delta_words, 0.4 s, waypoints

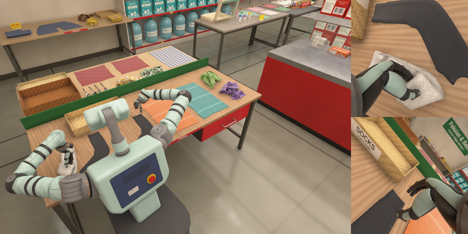R -273 967 1245, 0 100 0, -65 0 76, 50, tips 13 8 105, 17 71 105, 4 71 106. L -639 1029 786, 3 76 -64, 4 -64 -76, 30, tips 13 -18 105, 18 -61 105, 4 -61 105. Base. Camera 1814, 0 64 77, 100 0 0

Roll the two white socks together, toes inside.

R right 0 tipaway 0 open 1t500500500i500499500m500500500 L up 1 close 1t500500500i501500500m500500500 B500500500
